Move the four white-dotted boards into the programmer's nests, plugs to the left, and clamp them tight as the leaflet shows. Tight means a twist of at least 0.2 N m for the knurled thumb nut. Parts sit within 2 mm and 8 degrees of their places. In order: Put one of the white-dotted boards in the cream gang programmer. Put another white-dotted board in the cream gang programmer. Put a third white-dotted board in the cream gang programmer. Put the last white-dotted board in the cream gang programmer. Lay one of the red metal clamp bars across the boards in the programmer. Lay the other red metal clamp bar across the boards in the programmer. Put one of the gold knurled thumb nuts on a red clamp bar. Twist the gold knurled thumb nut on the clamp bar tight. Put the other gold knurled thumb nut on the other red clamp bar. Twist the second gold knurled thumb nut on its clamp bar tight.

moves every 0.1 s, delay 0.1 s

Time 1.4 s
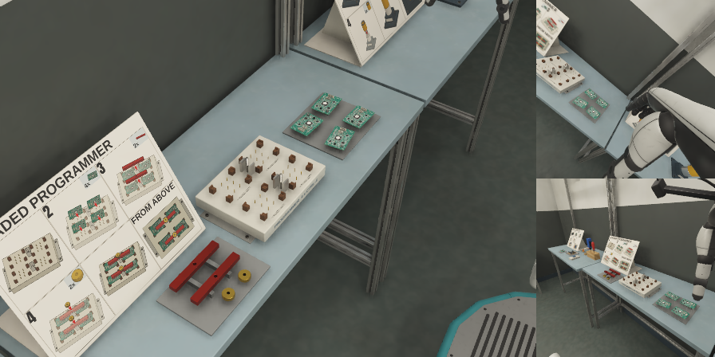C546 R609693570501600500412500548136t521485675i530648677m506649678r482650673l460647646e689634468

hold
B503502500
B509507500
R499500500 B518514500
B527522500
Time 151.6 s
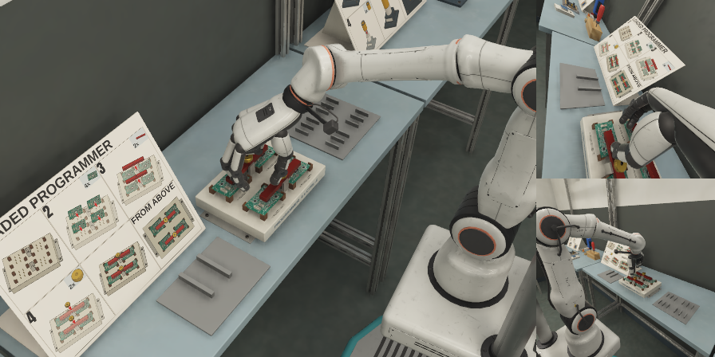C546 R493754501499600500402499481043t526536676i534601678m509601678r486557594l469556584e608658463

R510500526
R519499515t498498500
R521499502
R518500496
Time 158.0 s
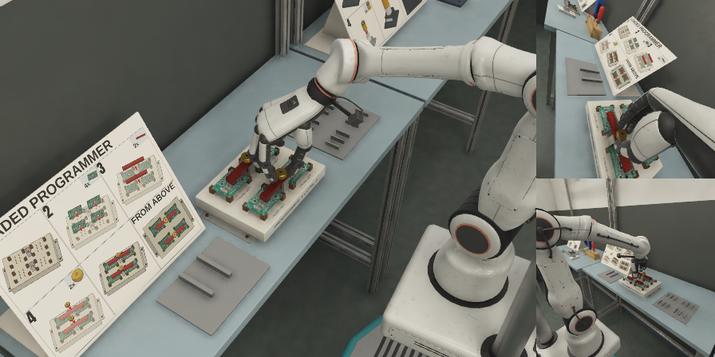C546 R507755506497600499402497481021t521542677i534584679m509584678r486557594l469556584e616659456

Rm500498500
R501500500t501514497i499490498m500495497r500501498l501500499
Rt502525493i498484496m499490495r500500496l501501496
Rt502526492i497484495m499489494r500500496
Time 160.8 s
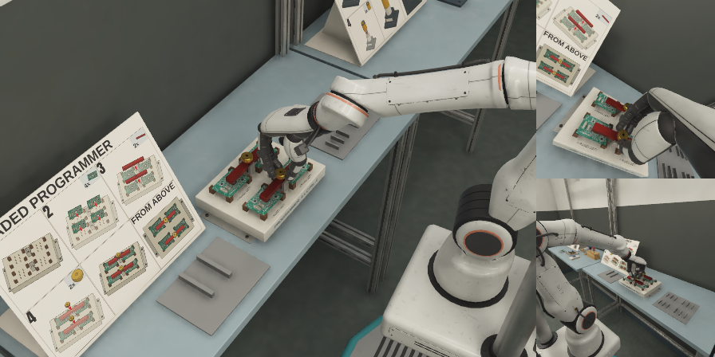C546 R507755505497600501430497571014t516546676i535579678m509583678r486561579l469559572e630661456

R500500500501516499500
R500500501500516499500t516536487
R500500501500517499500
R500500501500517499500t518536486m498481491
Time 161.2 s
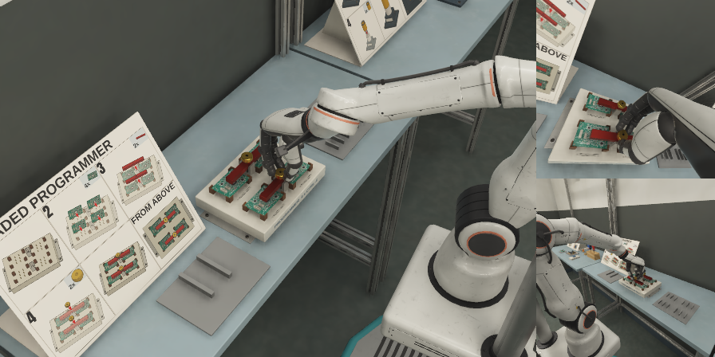C546 R507755506497600502448497586013t515546676i535579678m509582678r486561579l469559572e627660459

R500500501500515499500
R500500501500510499500
R500500501500507499500t520536486i494482492m500484492
R500500501500498500500
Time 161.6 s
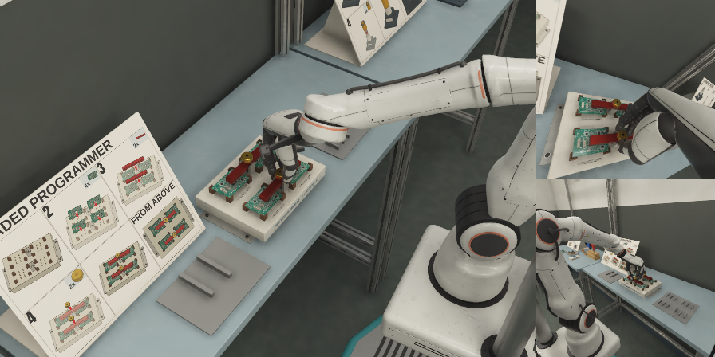C546 R507755506498600503462497593013t515546676i535579678m507581677r486561579l469559572e623659460

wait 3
Rt520537486i495480492
hold
hold
R500500501
hold
Rt520537485i495479491
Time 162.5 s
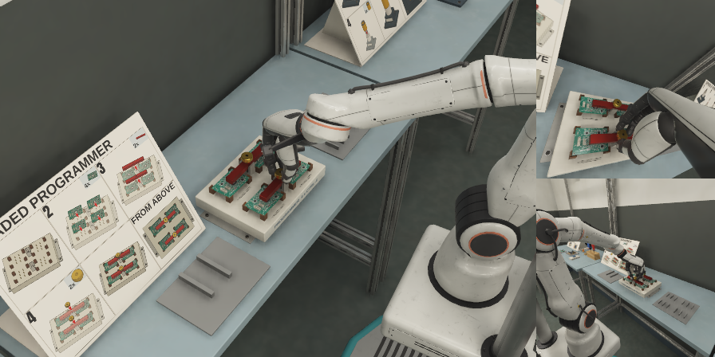C546 R507755506498600503458496591013t518545676i536580678m507581677r486561579l469559572e624660460

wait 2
R500500500500500500500
hold
Rt519537485i493478490
hold
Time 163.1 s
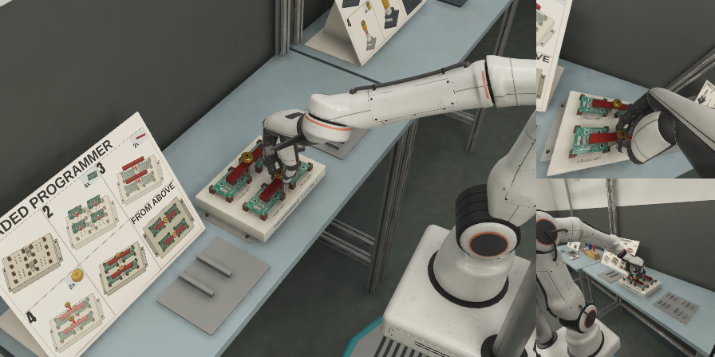C546 R507755506497600503457496590013t519546676i536580678m507581677r486561579l469559572e625660460

Rt514526491i495484494m501489495
Rt504508498i499495498m500497498
Rt500499500i501500500m500501500
Rt500499500i501501500m499501500
Rt501499500i500502500m500501500
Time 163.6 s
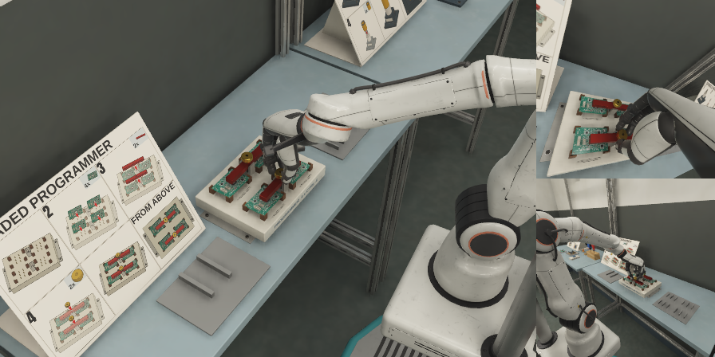C546 R507755506497600503458496590017t518544676i536581679m507582677r486561579l469559572e624660460

Rt501499500i500502500m500502500
Rt502495500i500508500m500507500r501499502l500499502
Rt502491500i499515499m501513500r501498506l500498505
Rt502493500i498511499m502512500r500498505
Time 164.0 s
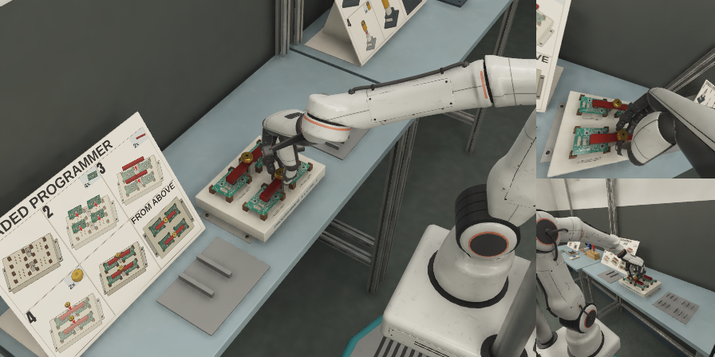C546 R507755505497600503458496591026t520540676i536587679m507587677r486560581l469559573e624660460

Rt501499500m502506500r500498509l501498507
Ri499500500m501500500r499499507l501500505
Rt500503500r499499506l500501504
Rl500500502
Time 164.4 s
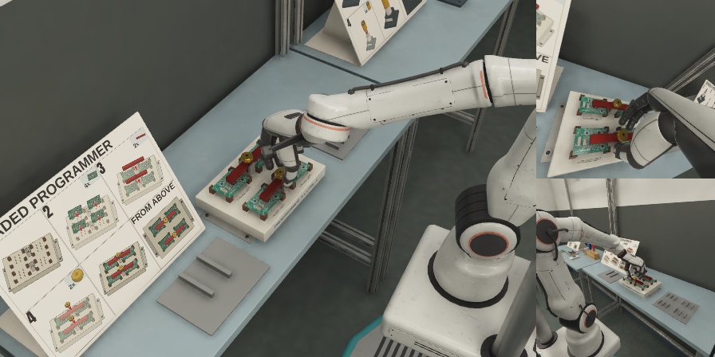C546 R507755505498600503458496591037t521537676i534596678m509595677r486558591l469557581e624660460

Rt500501500r500500502l500499502
Rr500500502
R500499501t500496500i500504500m500505500l501499502
R500496500500501500500t500490500i500510500m500510500
R501491499t500489500i500511500m500511500
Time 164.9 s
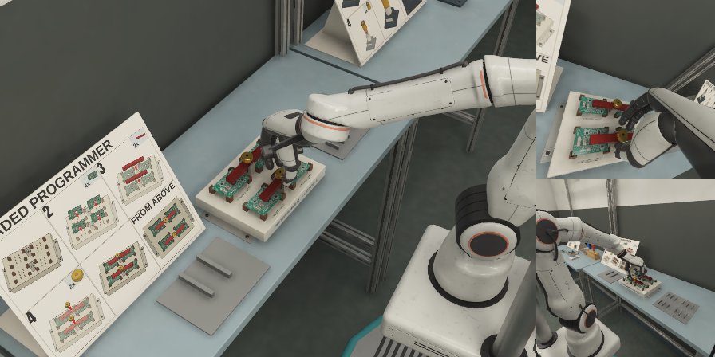C546 R507754506498600503459496591044t521534676i534600678m509600677r486557594l469556584e624660460

R502484499
R503477499
R508470499
R514465499
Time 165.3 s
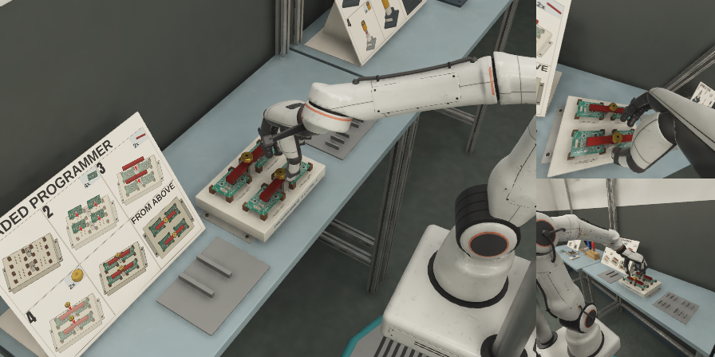C546 R508745505497600503459496591059t521527676i534607678m509607677r486557594l470556584e629661459

R521463499
R524467499
R523474499
R519481499
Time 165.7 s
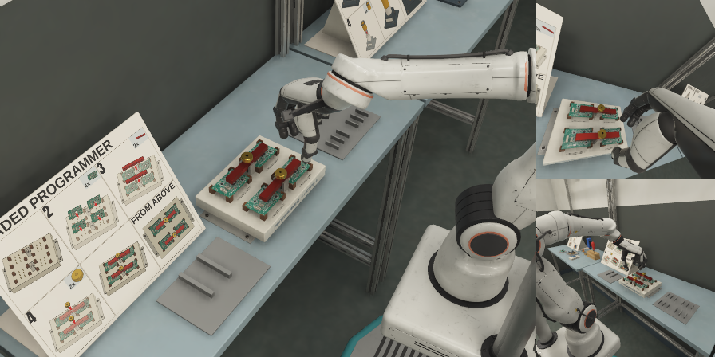C546 R518731504497600503459496591059t521526676i534607678m509607677r486557594l470556584e640664457

R512489500
R506495501
R503498501
hold
